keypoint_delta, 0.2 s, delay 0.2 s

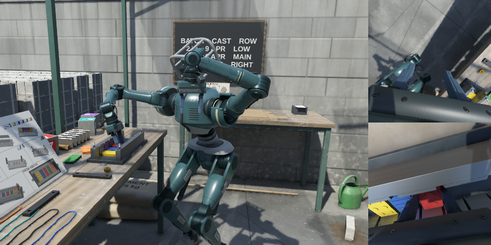R -333 440 1457, 32 95 -5, 16 -1 99, 48. L 32 197 1154, 0 100 1, -98 0 -18, 64. Base. Camera 475, 0 21 98, 100 -2 0

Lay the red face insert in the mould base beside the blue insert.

R500503500502500509499500490 L500500500 B500500500
